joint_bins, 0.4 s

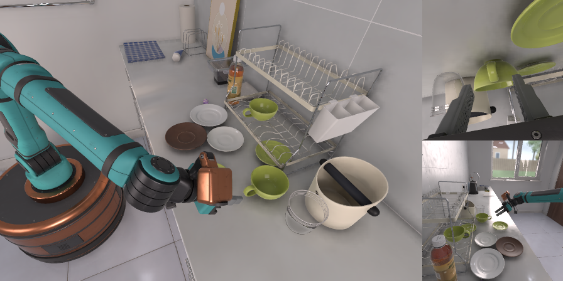R joints 11 23 83 57 54 -84, 988 -28 926, 56 58 -59, -72 70 0, 51. Camera 1044 -343 1388, -25 69 -68, 93 37 2

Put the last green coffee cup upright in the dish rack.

121 137 124 130 120 128 90
